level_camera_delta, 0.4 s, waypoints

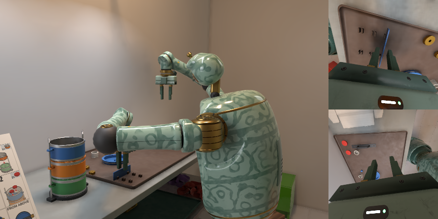R 12 154 1563, 1 100 0, 94 -1 -34, 36. L -175 412 1152, -1 100 -1, -86 0 50, 22. Base. Camera 462, 0 14 99, 100 -1 0

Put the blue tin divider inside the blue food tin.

R500500500 L500514500 B500501500
